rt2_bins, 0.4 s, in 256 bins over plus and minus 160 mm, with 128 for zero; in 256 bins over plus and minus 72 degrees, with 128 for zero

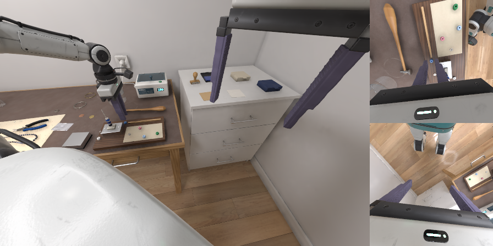R 369 51 309, 0 0 -100, 0 100 0, 128. L 348 531 75, -1 0 -100, -75 -66 1, 24. Camera 139 46 450, 60 40 -69, 55 -83 0

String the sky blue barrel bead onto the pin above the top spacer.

0 128 128 128 128 128 128 0 129 128 119 128 128 129 207
